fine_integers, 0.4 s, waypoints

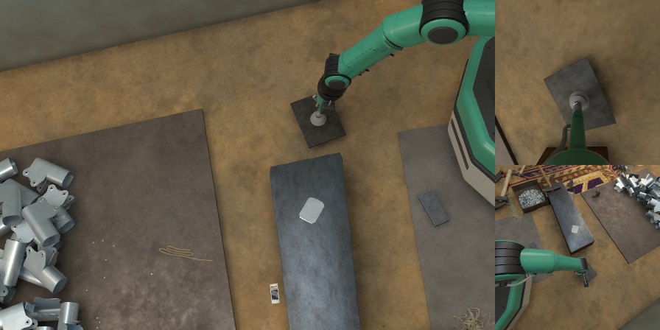R 604 -194 17, 21 -8 -97, -95 20 -23, 0. Camera 714 606 1598, 6 -41 -91, -98 16 -14
60369,-19429,1650,-18959,23357,-2974,0

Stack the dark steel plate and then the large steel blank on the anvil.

63955,-13596,16647,-18135,19782,-7211,0
